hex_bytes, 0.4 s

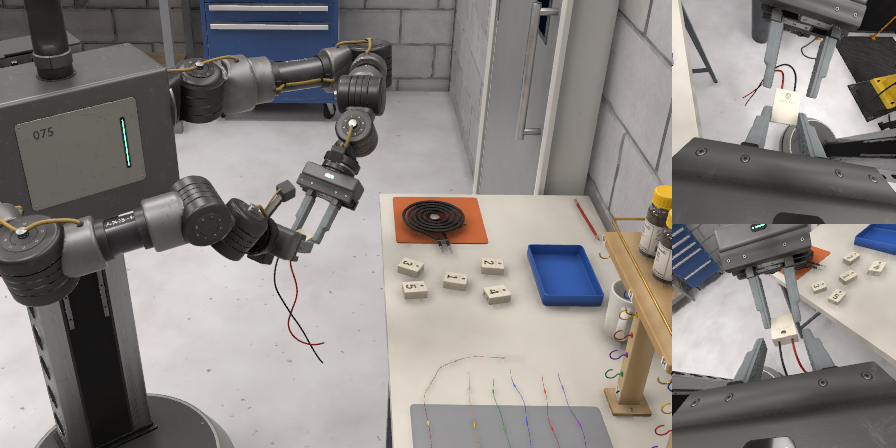R -76 768 1192, 37 57 74, 86 10 -50, 51. L -51 777 1235, -43 65 -62, -86 -10 50, 35. Camera 952, 0 52 85, 100 0 0

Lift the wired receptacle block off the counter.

8098078AD8077FD80389C800800800800800800C60
